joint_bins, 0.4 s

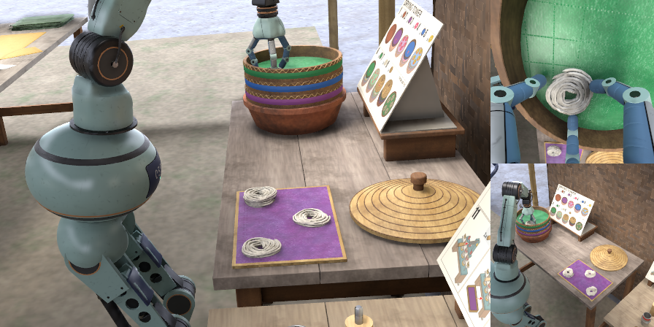R joints -40 26 97 -6 51 68, 385 332 194, 1 1 -100, 91 -41 0, 73, tips 0 -49 147, 31 18 144, -41 25 147. Torso joints 288. Base. Camera 387 -1579 690, -5 92 -38, 100 2 -8

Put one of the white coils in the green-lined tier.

128 127 129 128 128 128 159 128 128 128 139 134 129 127 127 128 128 128 128 128
